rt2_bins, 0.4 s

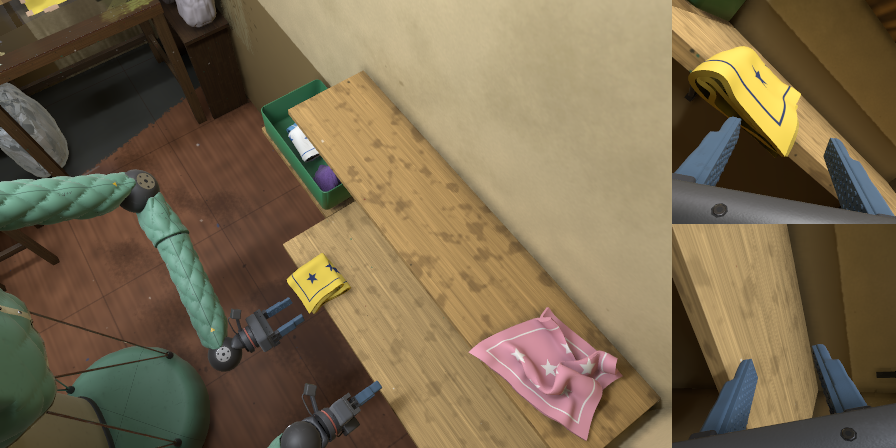R 728 -470 865, 95 4 -31, 31 1 95, 50. L 677 -179 798, 100 0 0, 0 -85 53, 75. Base. Camera 595 -554 2079, 23 37 -90, 83 -55 -2

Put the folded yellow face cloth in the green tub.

0 128 128 128 128 128 128 139 130 141 121 24 128 128 65 128 128 128
